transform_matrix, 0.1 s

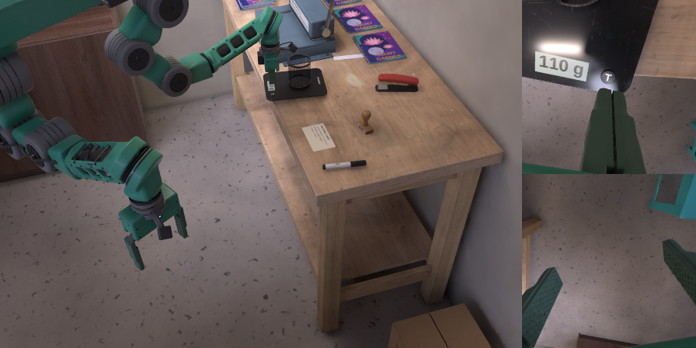R 511 -202 298, 0 0 -100, 0 -100 0, 104. L 44 594 65, 0 0 -100, 75 -66 0, 0. Base. Camera 1219 -528 1221, -54 47 -70, 70 71 -6
right matrix: 1.000 0.000 0.000 0.511 0.000 -1.000 0.000 -0.202 0.000 0.000 -1.000 0.298; gripper: 0.104
left matrix: 0.662 0.749 -0.003 0.044 0.749 -0.662 -0.003 0.594 -0.004 0.000 -1.000 0.065; gripper: 0.000
base: 0.000 0.000 0.000

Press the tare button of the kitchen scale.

left matrix: 0.663 0.749 -0.003 0.044 0.749 -0.663 -0.002 0.593 -0.003 -0.001 -1.000 0.065
